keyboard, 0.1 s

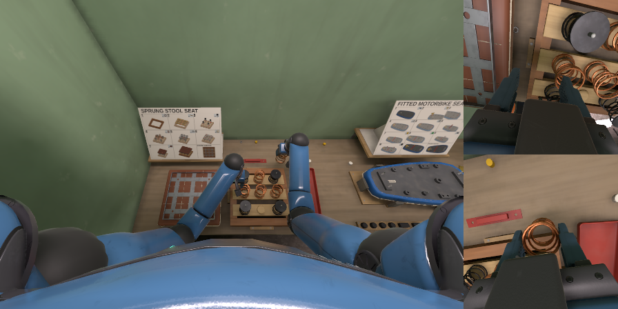R 280 785 500, 0 94 34, 100 0 0, 54. L 10 794 319, 0 100 0, 100 0 1, 64. Base. Head 0 58. Camera 947, 0 85 53, 100 0 0

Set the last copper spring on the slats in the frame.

R> a8 r13 s17 x10 L> a22 f4 w3
